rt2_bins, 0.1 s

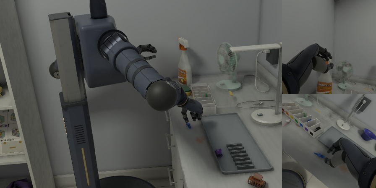R 362 -215 49, 0 26 -96, 100 -2 0, 9, tips 15 30 124, 15 64 126, 6 44 73, -10 41 65, -22 40 58. L 354 242 231, 89 -43 -13, -32 -40 -86, 15, tips 15 -32 124, 21 -62 125, 4 -62 125, -13 -62 121, -28 -64 109. Base. Camera -164 -1438 753, 23 89 -39, 96 -28 -8

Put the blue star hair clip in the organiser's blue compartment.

0 128 128 128 128 128 128 231 128 128 128 128 128 128 128 128 128 128 128 128 129 127 129 128 128 128 128 128 128 216 128 128 128 128 128 128 128 128 128 128 128 128 128 128 128 128 128 128
